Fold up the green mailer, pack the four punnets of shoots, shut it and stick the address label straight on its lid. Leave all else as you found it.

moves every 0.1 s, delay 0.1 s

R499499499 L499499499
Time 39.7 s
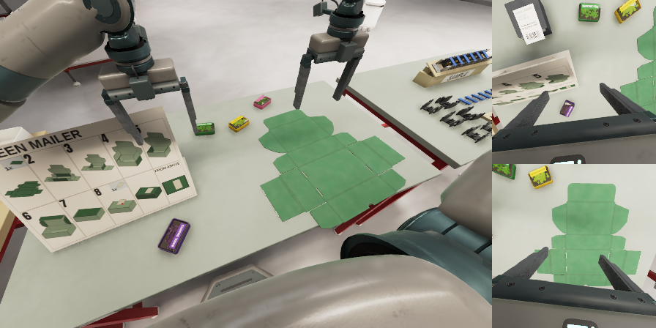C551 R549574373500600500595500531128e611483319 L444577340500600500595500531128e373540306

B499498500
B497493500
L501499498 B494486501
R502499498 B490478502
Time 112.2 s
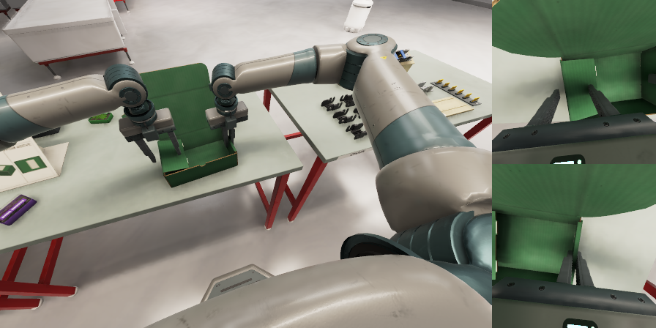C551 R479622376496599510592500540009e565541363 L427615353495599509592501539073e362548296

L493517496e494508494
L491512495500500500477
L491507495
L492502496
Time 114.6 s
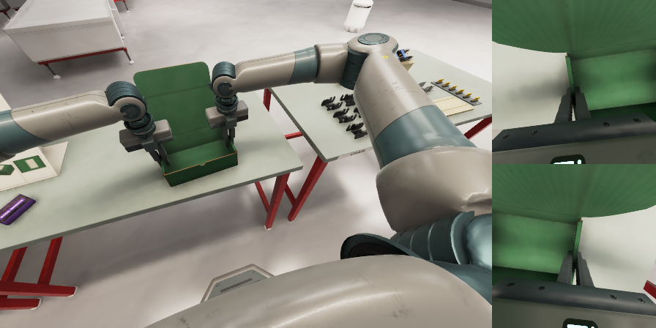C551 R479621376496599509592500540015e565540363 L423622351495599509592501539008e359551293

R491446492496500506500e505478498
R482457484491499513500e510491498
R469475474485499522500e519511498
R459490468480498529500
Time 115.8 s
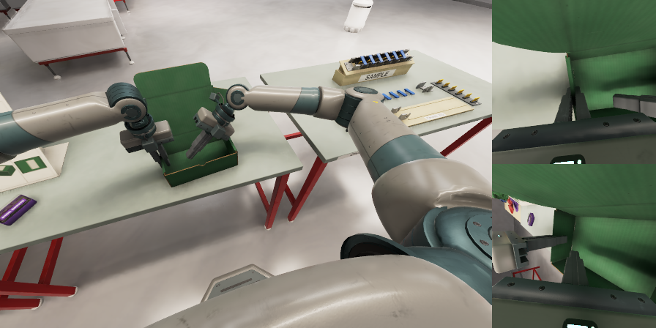C551 R442617354431565469560576526000e573571358 L423623351495599509592501540008e359552292

R459529480
R471518486
R485513493
R494514496
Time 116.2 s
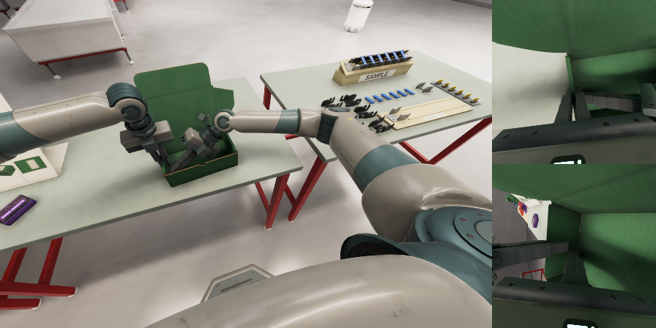C551 R428628347426559468554581523000e562583356 L423623351495599509592501540008e359552292

R497514497 L502497499
Re494504499 L501493499500500500504
L500480499
L500467499500500500509
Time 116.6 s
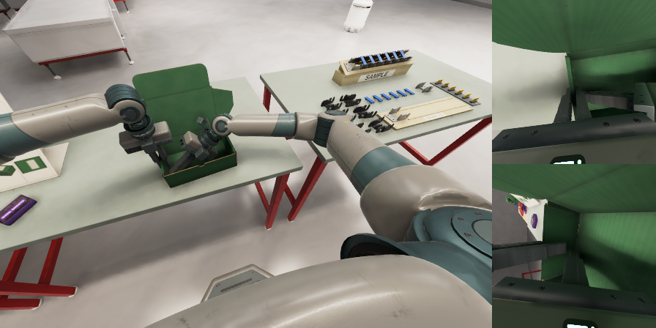C551 R426630347425558468553581523000e560585356 L422623351496599509592500539013e358552292

R499506497 L500458500
L500460499
L499472499
L499487499500500500489
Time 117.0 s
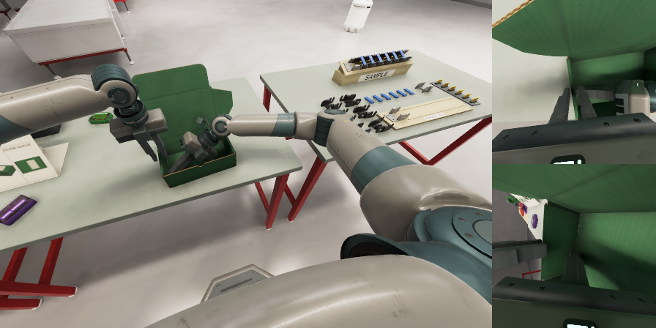C551 R426631347425558468553582523000e560584356 L422611351496599510592500539022e358546292

L500505499
L500517500500500500478
L500525499
L500525499
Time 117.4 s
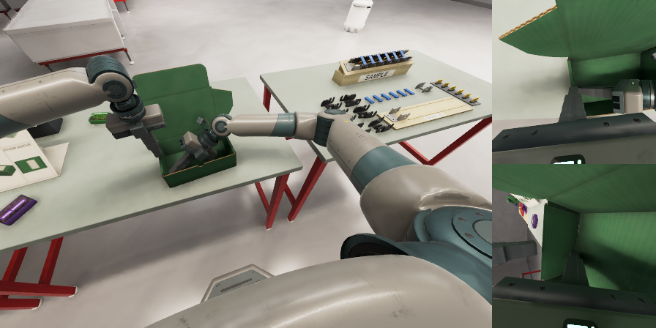C551 R426630347425558468553582523000e560584356 L422610351496599509592500539000e358545292

L499523499
L498525499
hold
L498525498
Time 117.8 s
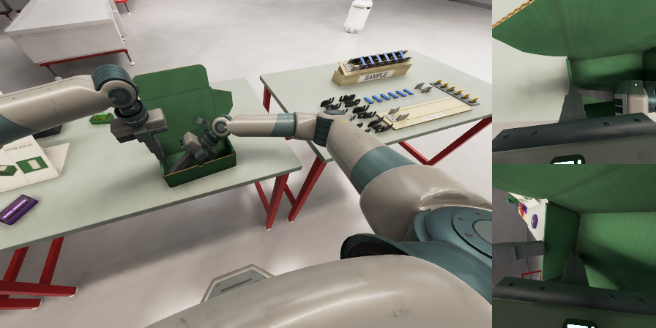C551 R425631348425558469553581523000e559585357 L422612353496599510592500539000e358548293

L498526498
hold
hold
R505496500
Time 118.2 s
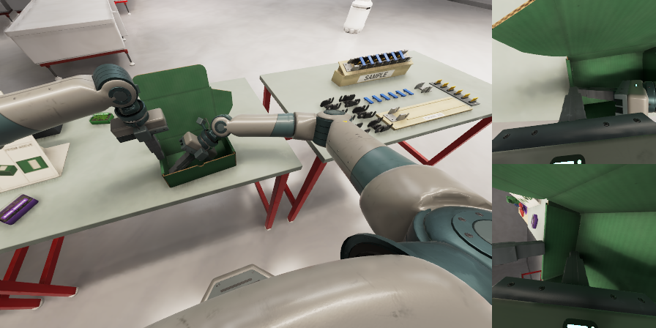C551 R425631348425558469553582523000e559585357 L422612353496599510592500539000e358548294

R512486503 L498524498
R525476509500499498500 L498513499
R534468515501499497500 L498500498e500496500
R540466517502500495500e521482503 L494484496e496487496
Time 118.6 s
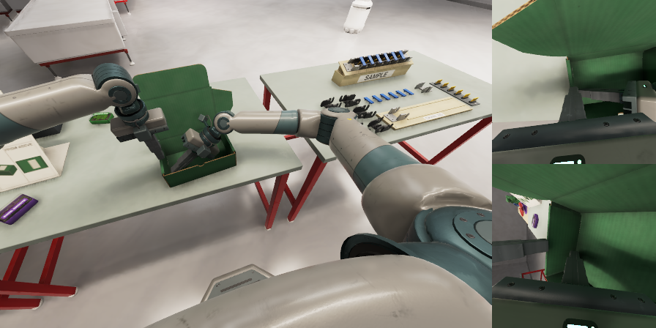C551 R429627349425559469554581523000e563582358 L422612353496599509592500539000e358548294

R542463517503500492500e528461506 L490470495
R543463515505500487500e520449509 L491469494
R543462515508500483500e514439510 L495480495
R542464515509499480500e505442508 L499494497
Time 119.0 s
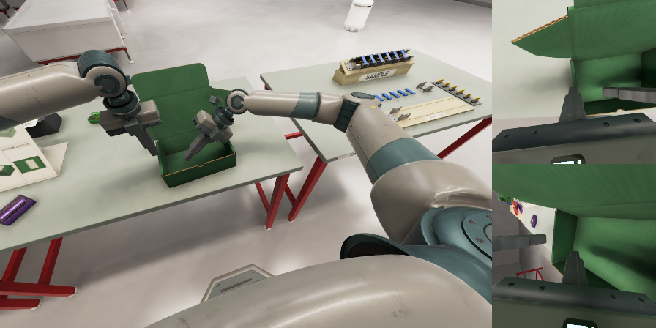C551 R444614354431566471561575526000e575569358 L420605350496599509592500539000e357542290

R543467518509498479500 L499499499
R549473520511490481500 L493500494
R555481520514480483514 L486498488500500500518
R559487521515473486506 L481496483
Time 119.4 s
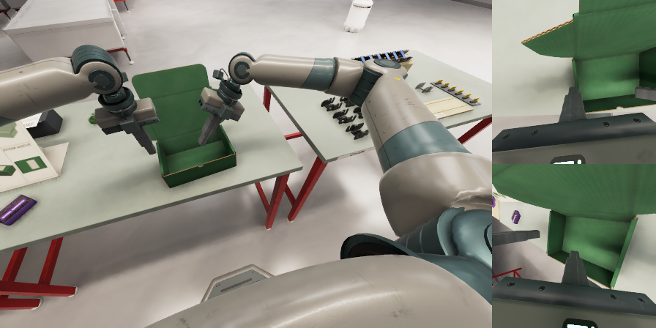C551 R459603361449583478575556536000e577551360 L419604350496599509592500539000e356541289

R559488521515470486509 L479496482500500500540
R560489522515469486500e508476497 L477497482500499500535
R560488523515469486511 L474498482500498500540
R560488524515469487500 L465498482500495500533
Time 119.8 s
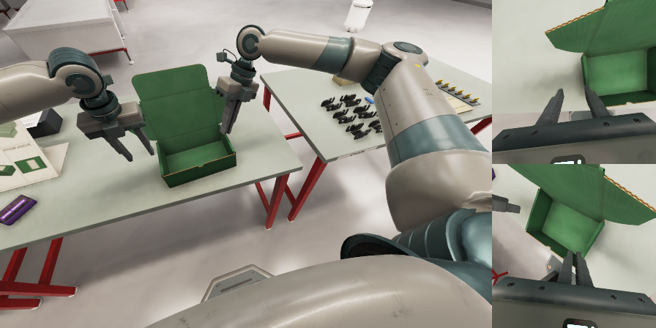C551 R480598369471594481565534568008e582542359 L412602344496599510592500539053e350541282

R560488524515470487506 L456499481499492500526
R560488525515470486500 L447501481499489499500
R556488523515472487506e517485492 L443502480498487499506e477502457
R539491517510480490500 L440502480498485498500e480501457
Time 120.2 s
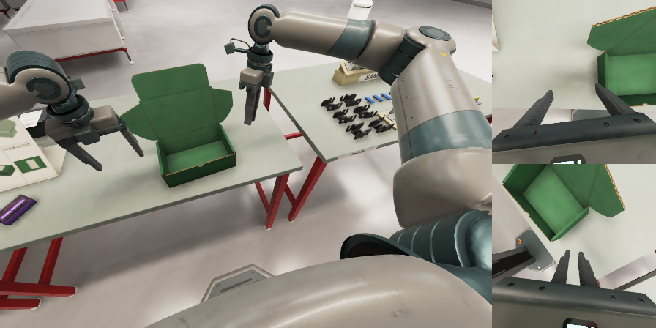C551 R501594377491599492539511591021e588535357 L397602338495600509588500547106e342542270

R520496508505489495503 L439502479498485499500e482500457
L439502480499485499500
R501500500 L438503480499485499500
L439503480499485499500
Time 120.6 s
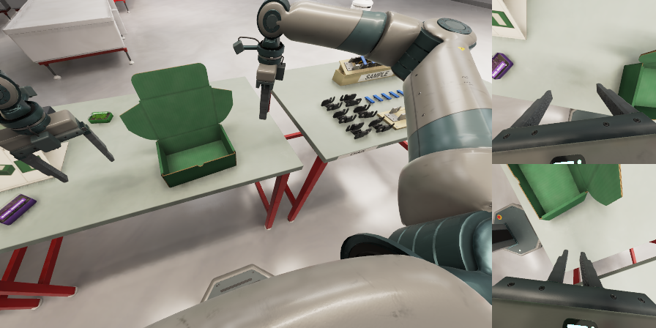C551 R511591382499600499522501598030e592532355 L376603331496600506578499562112e335542254

L439503479499485499503
L440502480499486500500
L440501480499486500500e495499473
L440501480498486500500
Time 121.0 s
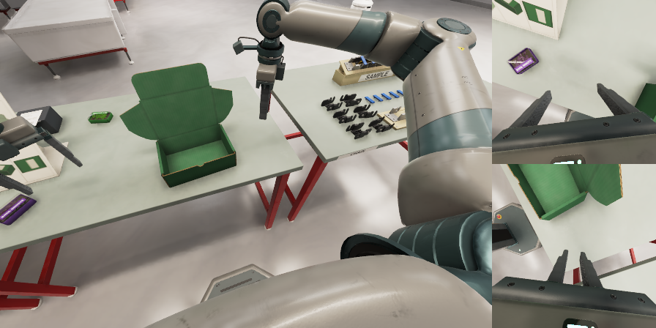C551 R511591382500600500522501598030e592532355 L354604325498600504566499575115e332544240

L439502480499485499503
L440502480499485499500
L440502480499485499500
L441502481499486500500
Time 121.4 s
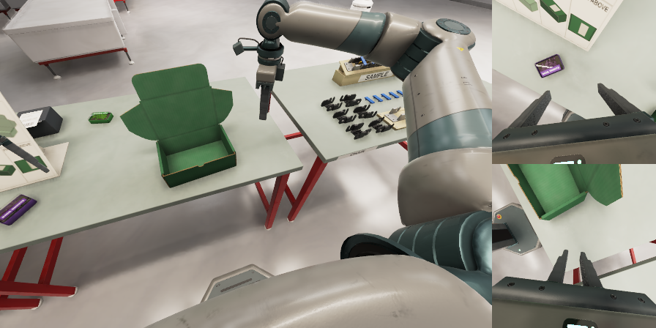C551 R511592382500600500522501598030e592533355 L332605318499600502551499586118e330544231

L445506482499487500504
L457519486499489500500
L471530490499493500500e500507501
L485527494499496501500e500504503
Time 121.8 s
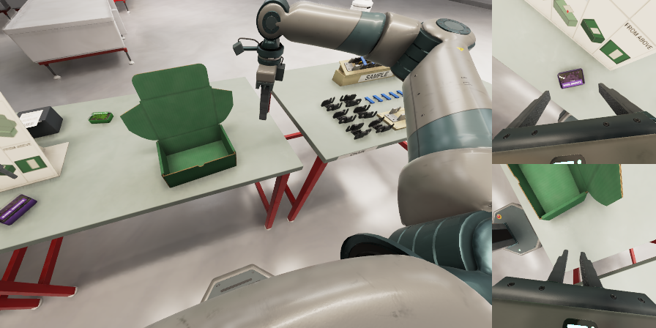C551 R511592382500600500522501598030e592533355 L313608312500600500537499593122e330545228

Le500501503
hold
hold
hold
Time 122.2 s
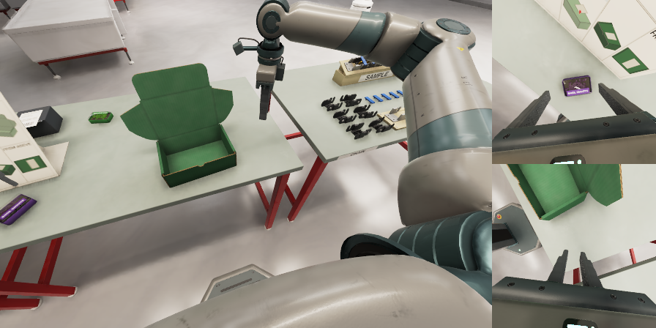C551 R511591382500600499522501598030e592533355 L309615310500600499534501594122e330546228

hold
hold
R502500499
R503500499
hold
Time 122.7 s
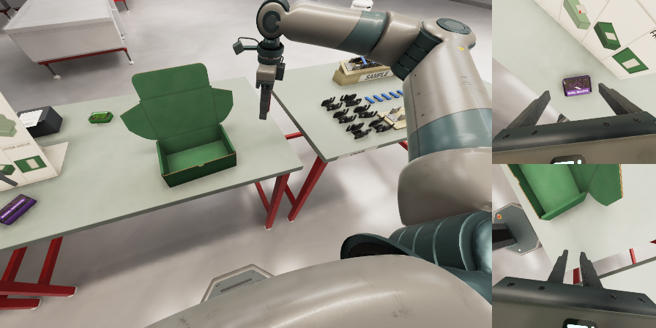C551 R511591382500600500522501598030e592532355 L309615311500600499534501594122e330546228

hold
hold
L506515501501499500500
L509530502
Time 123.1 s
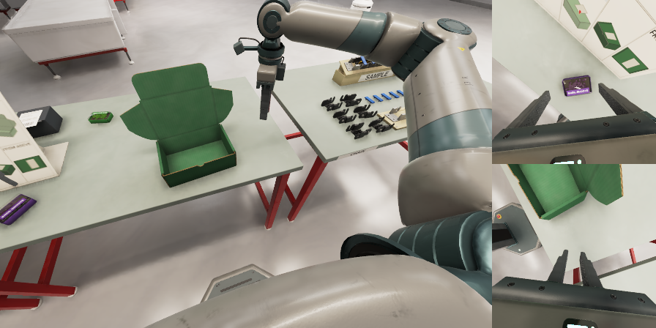C551 R511591382500600500522501598030e592533355 L309615311500600500534500594122e330546228

L509541501
L505538501500499500484
L503526500
L502513500
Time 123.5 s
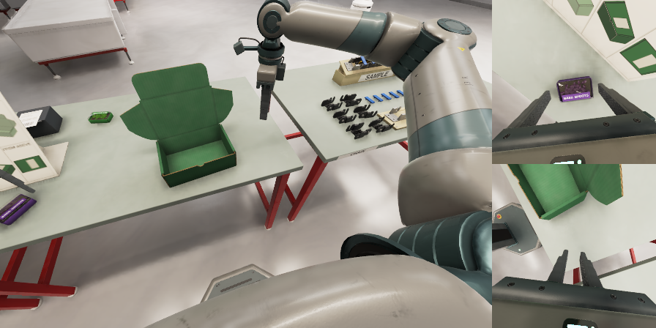C551 R511591382500600499522501598030e592533355 L311628311500600500532500595107e330550228

hold
hold
hold
L501499499500500500478
hold
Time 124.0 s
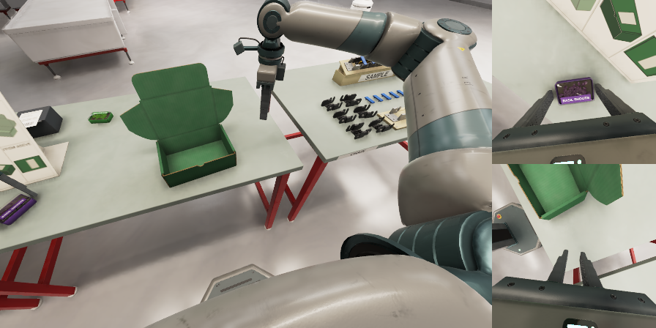C551 R511591382500600500522501598030e592533355 L311631311500600500532500595106e330551229

hold
hold
L502487500
L503467500501500500496
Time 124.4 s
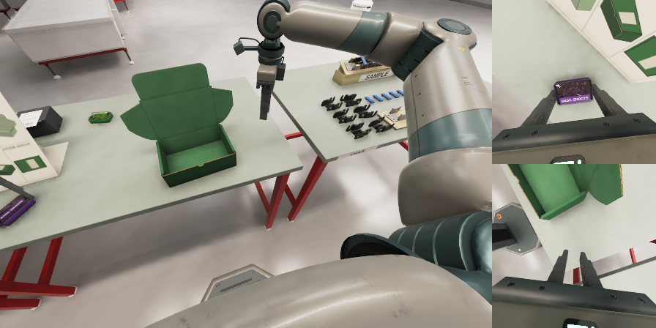C551 R511591382500600500522501598030e592533355 L311631311500600500532500595087e330551229

L512454504501502500500
L528458508500505500500
L544471514499509500500e501491513
L555481518499511500500e501492518
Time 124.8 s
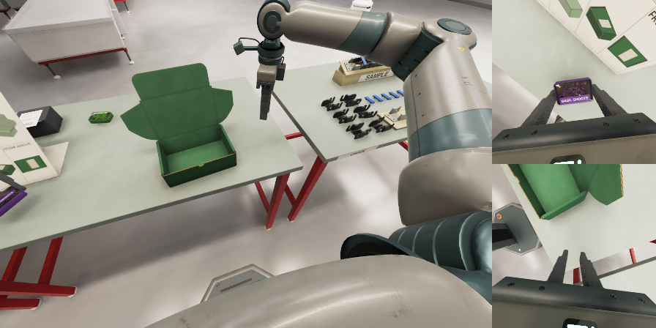C551 R511591382500600500522500598030e592533355 L317617313500600501535499594087e330548228

L561486520500512500500
L563489520500512499500
L563489520500512499500
L563489521500512499500
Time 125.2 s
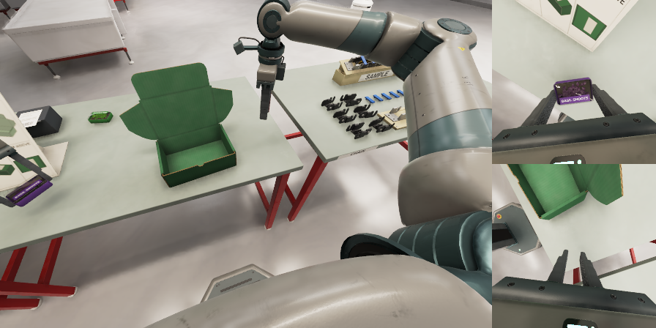C551 R511591382500600499522501598030e592532355 L337613320499600500549500587087e331546233

L563489521500512500500
L563489521500512500500
L563489521500512499500e510496541
L563489520500512499500e513494542
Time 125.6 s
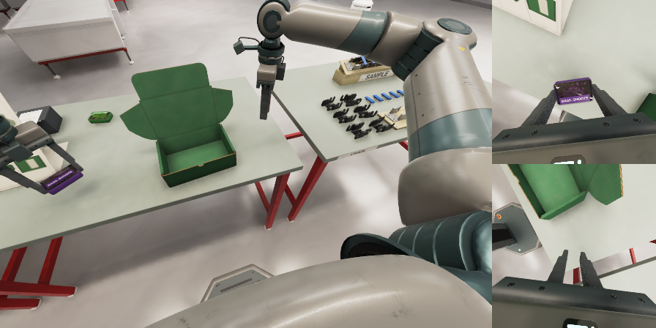C551 R511591382500600499522501598030e592532355 L359609328499600500561500579087e333545245

L563489520500512499500e515494544
L563489520500512500500e517495545
L563489520500512500500e520496547
L563489521500512500500e523495548
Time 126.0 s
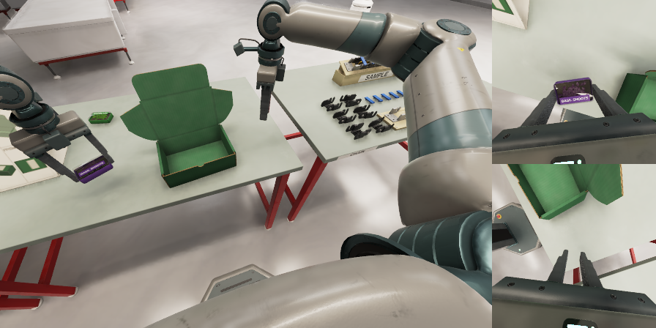C551 R511592382500600499522501598030e592533355 L381606335500600500572500570087e338544259

L562490522500512499500
L561492524500511499500
L560495526500509499500
L558498529501508500500
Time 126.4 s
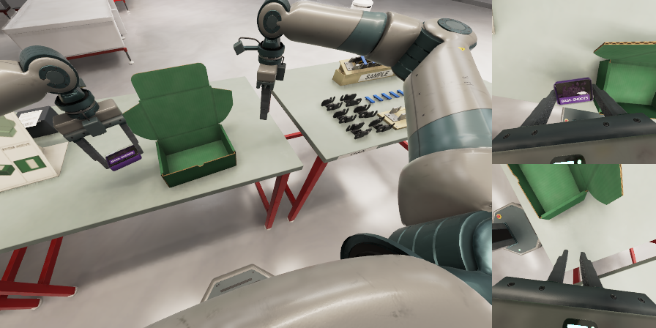C551 R511591382500600500522501598030e592532355 L403603343500600500581500559087e346542276

L557501532501507500500
L557501534501507500500e544498548
L557502534500506500500
L557501534501506500500
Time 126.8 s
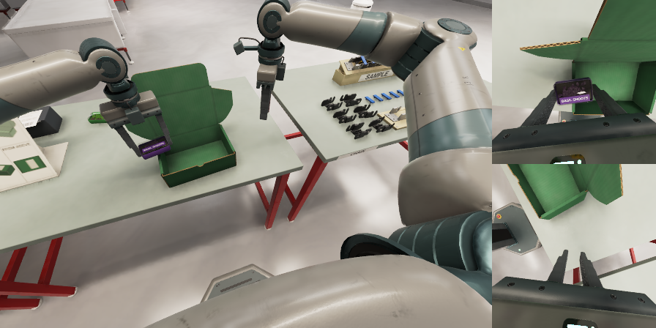C551 R511592382500600499522501598030e592533355 L423604355500600500586500551087e360542294

L556502533501506500500
L556502533501507500500
L556502533501507499500
L556502534501506499500e558499532
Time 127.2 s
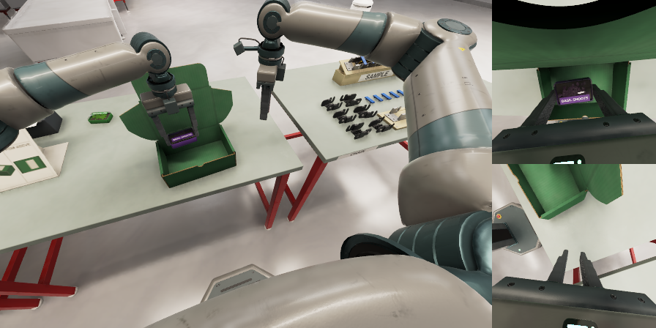C551 R511592381500600499522501598030e592533355 L443605367499600499590501544087e378542308

L545501528502505500500e548499524
L527500516502503500500
hold
hold
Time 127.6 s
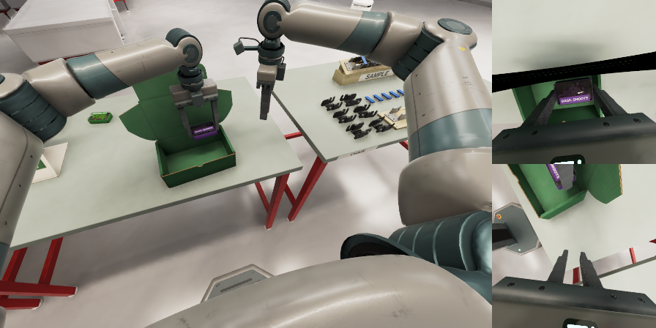C551 R511592381499600499522501598030e591533354 L457606375499600500592501539087e395542317

hold
hold
hold
hold
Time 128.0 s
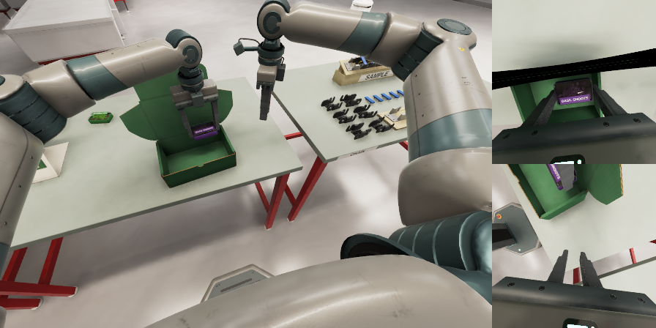C551 R511592381500600499522501598030e592533354 L457606376500600501592500539087e395542317

L498498498
hold
hold
hold
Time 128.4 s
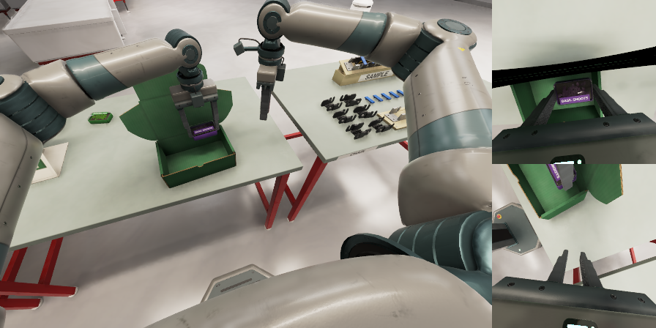C551 R511592381500600499522501598030e592533354 L457606376500600501592500539087e394542317

hold
L499521498
L499543498
L501554498
L504548500
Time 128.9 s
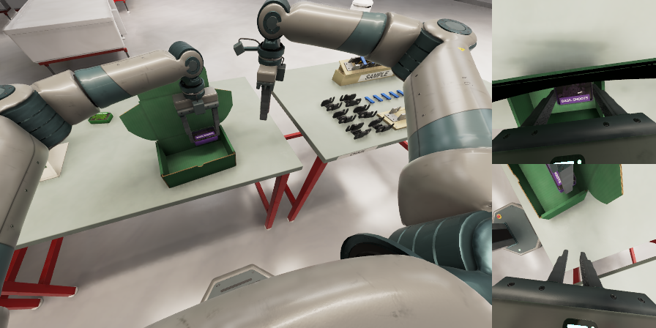C551 R511592381499600500522501598030e592533355 L457615375500600500592500539087e394546317

L504538500e507520502
L503530499e507516502
L500518499
L499508499
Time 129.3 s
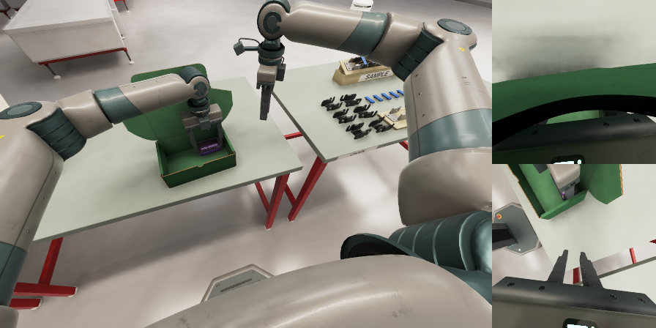C551 R511592381499600499522501598030e592533354 L458628376500600500592500539087e396554317

hold
hold
hold
L499499498500500500514
L498495498500500500507
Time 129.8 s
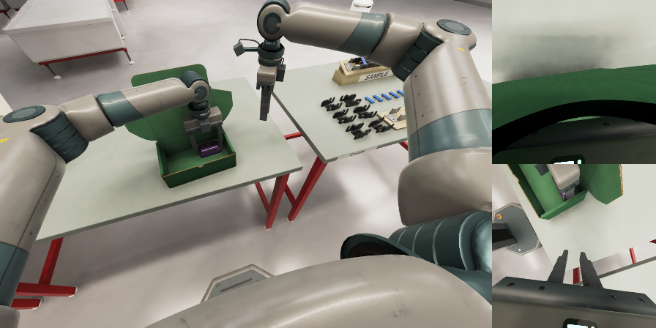C551 R511592381500600499522501598030e592533354 L458630376500600500592500539087e396556317

L498476498
L499455498
L499439498
L496439496
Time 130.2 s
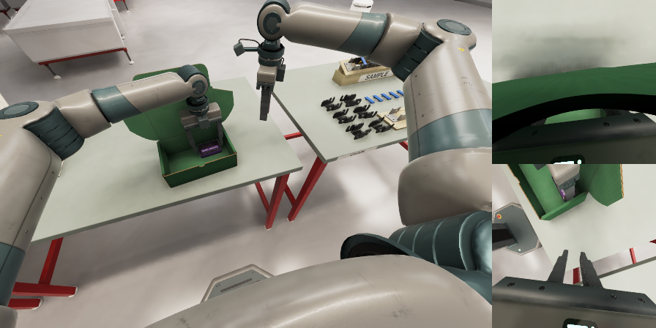C551 R511592381500600499522501598030e592533354 L458623375500600500592500539094e395552317

L483453487e484473493
L468470477499500500504
L454484469
L448491464
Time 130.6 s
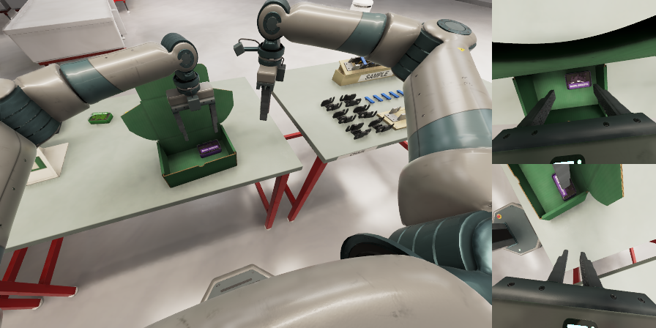C551 R511592381499600499522501598030e591533354 L453606372500600501592500539098e389542315

L446495462
L446496462500500500503e449500463
L446496462e451498460
R497500498501502500500 L445495462499500500503
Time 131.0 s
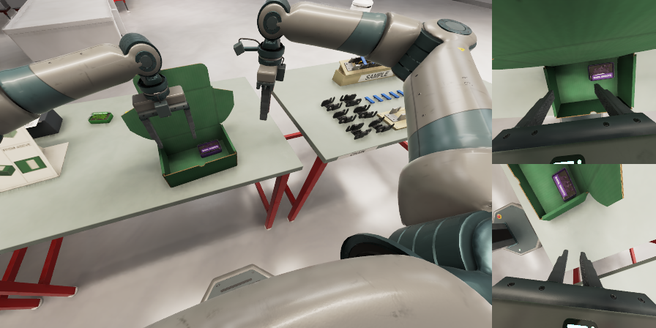C551 R511592381499600499522501598030e592533355 L435604360500600501592499539101e371542303

R483506495501513501500 L445496462
R467510493502526502500 L445496464499500500503
R455515490503535503500 L443497471500497501500
R451516490503538503497 L441499480501494501500
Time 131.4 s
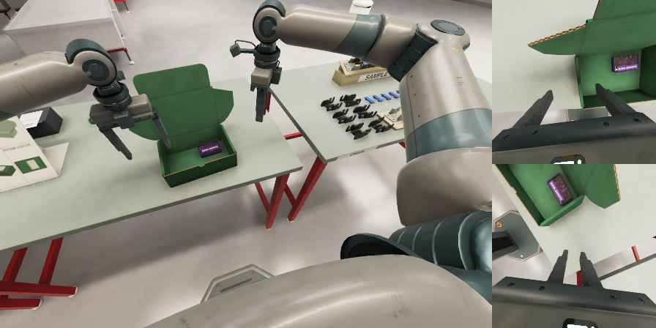C551 R506594381499600501535500594030e588533356 L416602347500600501592499539107e354541288

R451516490503538503507e460503512 L439500491501490501500
R452516490503539504500 L438502501502488502504e480501468
R453516490503539504500 L440503509502486502500e487501478
R456518491503536504496 L443503516503485503500e492501486
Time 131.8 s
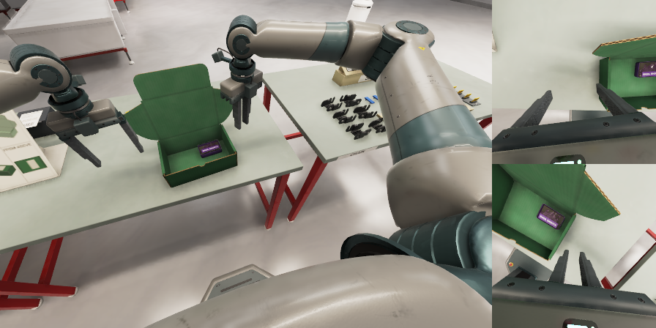C551 R489600378497600506574498568027e576534360 L395602343499600503588499548111e345542273

R470526493502525503500 L446503526504482503500e499503499
R486535497 L450504536504481504504e505502509
R497542499501504501500 L459504547504480504500e514501524
R502542500 L471503555504480505500e522501536
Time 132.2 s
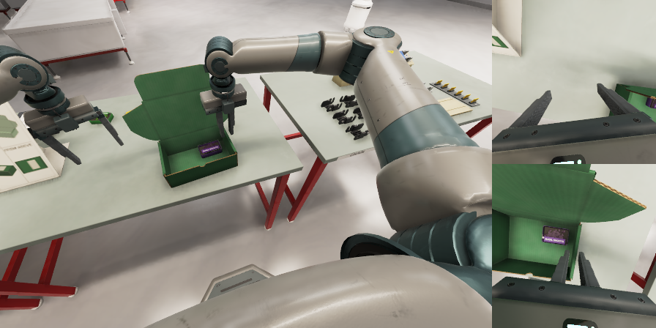C551 R478609375497599510592499539023e565538363 L375605352496600505576499565115e343543270

R502530499 L484502559504481505500e530501546
R502514500500500501491 L494502560504483505504e536500550
R501505499 L502503560503485504500e543502553
R501500499500500500485 L505505559503486504503e548504553
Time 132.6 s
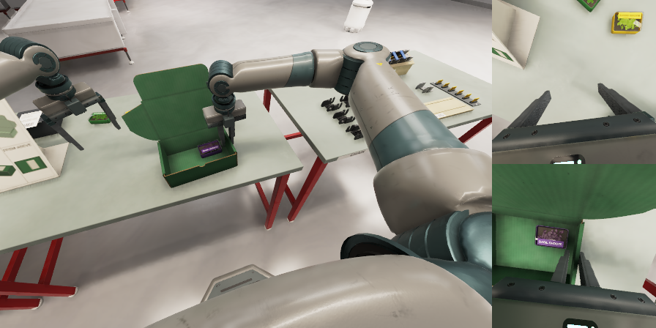C551 R477621375496599510592500539023e564545363 L366606371490599507559500581119e352543283

L506518547503489503500e542511544
L505530532503492503500e531516530
L504527516
R501499499500500500497 L503514507
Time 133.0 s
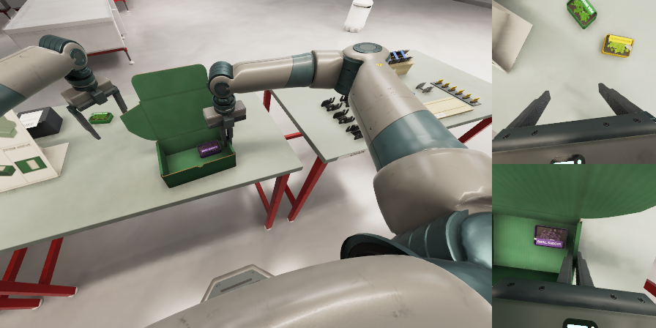C551 R477621375496599510592500539009e564545363 L367611388486599507546500589122e365545298

R501499499500500500505 L502503502501500501500
hold
hold
R500499499 L501499499
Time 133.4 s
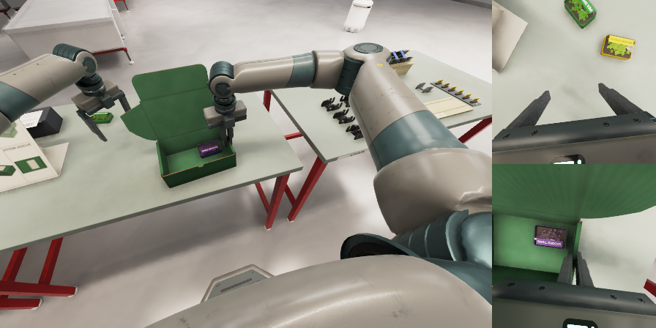C551 R477621375496599510592500539009e565545363 L368615390485598508545500589122e367547300

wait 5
R500498499
hold
hold
hold
B502500499
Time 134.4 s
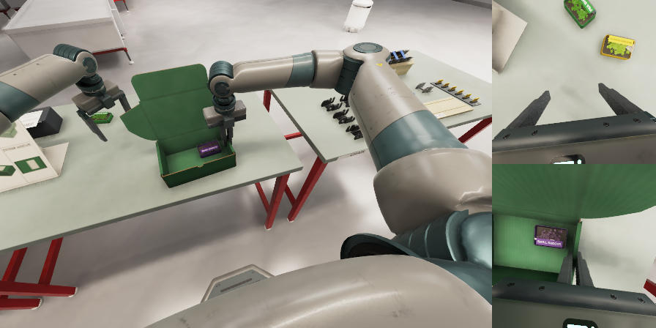C551 R477621375496599510592500539009e564545363 L368615390484598508545500589122e367547300

B508501496
B516502491
B524503487
B532504483
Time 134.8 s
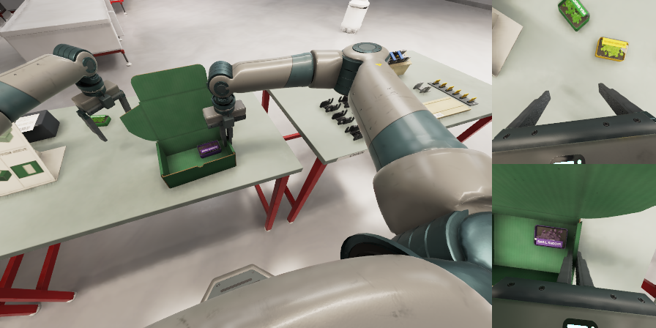C551 R477620376496599510592499539009e564545363 L368615391484598508545500589122e367547299

B539504480
B544505477
B548505475
B550505473
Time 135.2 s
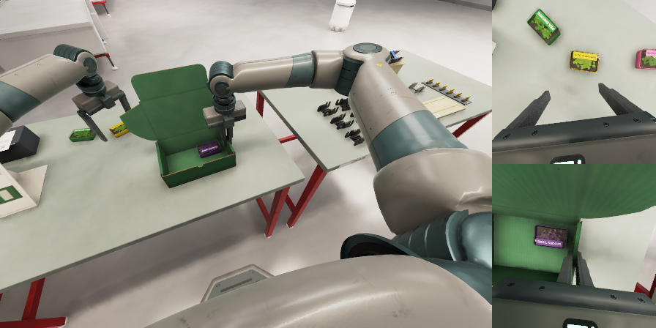C551 R477621375496599510592500539009e564545361 L368616391485598508545500589122e368547297

B551505472
B550505473
B548505474
L501498498 B544505476
